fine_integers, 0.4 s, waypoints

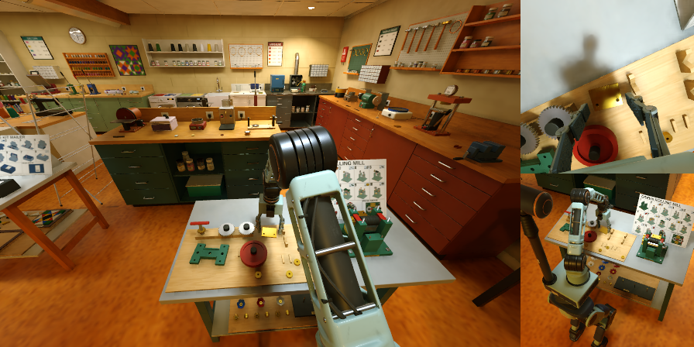R 539 148 45, 1 1 -100, -1 -100 -1, 80. Base. Camera 9 143 678, 84 8 -54, 9 -100 0
53946,14809,4515,-31354,86,-95,8038,0,0,0

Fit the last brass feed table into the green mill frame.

53937,14848,3006,-31351,91,-113,8040,-19,-1,0
